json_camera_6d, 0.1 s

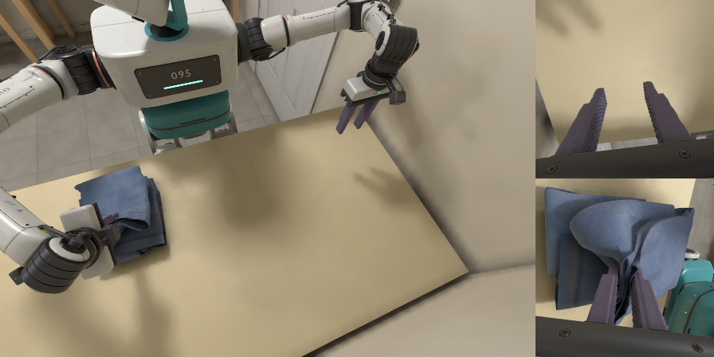R -370 105 618, -27 -7 96, -24 -96 -14, 16. L 235 -152 743, -8 46 89, -93 29 -24, 50. Base. Camera 1521, 9 -46 -89
{"right": {"position": [-0.370, 0.105, 0.618], "rotation": [-0.934, 0.266, -0.239, -0.238, -0.961, -0.140], "gripper": 0.016}, "left": {"position": [0.235, -0.152, 0.743], "rotation": [0.368, 0.840, -0.399, -0.926, 0.293, -0.238], "gripper": 0.050}, "base": [0.000, 0.000, 0.000]}

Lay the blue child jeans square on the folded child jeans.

{"right": {"position": [-0.368, 0.113, 0.620], "rotation": [-0.933, 0.264, -0.246, -0.232, -0.961, -0.152], "gripper": 0.009}, "left": {"position": [0.236, -0.152, 0.743], "rotation": [0.368, 0.840, -0.399, -0.926, 0.293, -0.238], "gripper": 0.050}, "base": [0.000, 0.000, 0.000]}
